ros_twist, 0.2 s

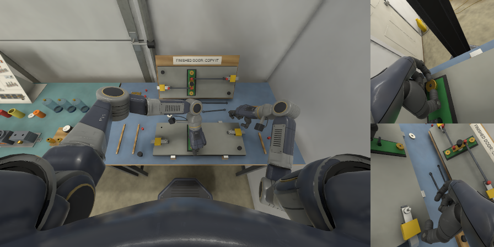R 442 -278 109, 0 0 -100, 71 70 0, 27, tips 16 18 107, 16 76 107, 7 44 74, -10 40 66, -21 39 59. L 324 -44 43, 0 0 -100, 98 21 0, 8, tips 18 -31 106, 19 -63 107, 6 -45 62, -10 -43 56, -22 -42 50. Base. Head 0 60. Camera 101 -2 692, 50 0 -87, 0 -100 0

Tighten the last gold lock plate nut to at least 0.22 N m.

right_twist: {linear: {x: 0.000, y: 0.000, z: 0.000}, angular: {x: 0.00, y: 0.00, z: 0.00}}
right_gripper: {position: 0.027}
right_thumb: {thumb_x: 0.000, thumb_y: 0.000, thumb_z: 0.000}
right_index: {index_x: 0.000, index_y: 0.000, index_z: 0.000}
right_middle: {middle_x: 0.000, middle_y: 0.000, middle_z: 0.000}
right_ring: {ring_x: 0.000, ring_y: 0.000, ring_z: 0.000}
right_little: {little_x: 0.000, little_y: 0.000, little_z: 0.000}
left_twist: {linear: {x: -0.006, y: 0.000, z: 0.000}, angular: {x: -0.01, y: 0.02, z: -2.17}}
left_gripper: {position: 0.000}
left_thumb: {thumb_x: 0.000, thumb_y: 0.000, thumb_z: 0.000}
left_index: {index_x: 0.000, index_y: 0.000, index_z: 0.000}
left_middle: {middle_x: 0.000, middle_y: 0.000, middle_z: 0.000}
left_ring: {ring_x: 0.000, ring_y: 0.000, ring_z: 0.000}
left_little: {little_x: 0.000, little_y: 0.000, little_z: 0.000}
cmd_vel: {linear: {x: 0.000, y: 0.000}, angular: {z: 0.00}}
head: {pan: 0.00, tilt: 0.00}
